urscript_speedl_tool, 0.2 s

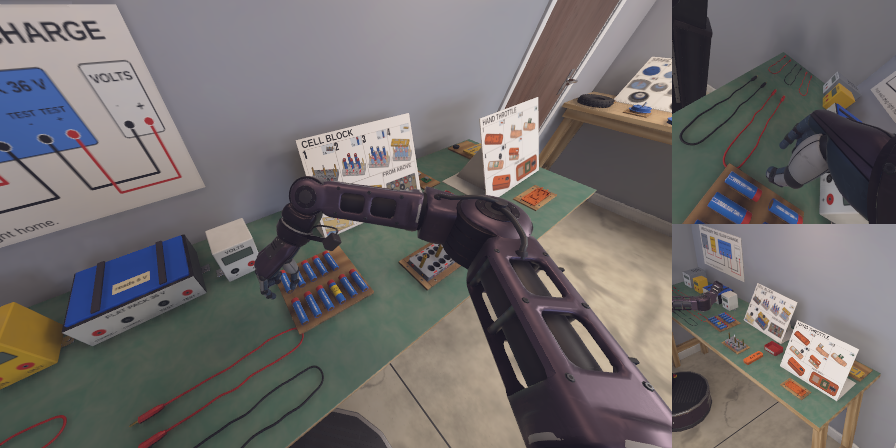R -107 404 227, 7 99 -12, -87 0 -50, 17, tips 13 19 104, 13 60 106, 5 37 62, -9 34 55, -18 33 51. Base. Camera 529, 0 70 72, 100 0 0

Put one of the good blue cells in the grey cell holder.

speedl(in_tool([-0.031, -0.045, 0.009, 0.00, 0.00, 0.00]), a=5)
rq_move(207)
set_thumb([0.000, -0.010, 0.000])
set_index([0.001, -0.005, 0.001])
set_middle([0.000, 0.000, 0.000])
set_ring([0.000, 0.000, 0.000])
set_little([0.000, 0.000, 0.000])
set_base([0.000, 0.000, 0.00])
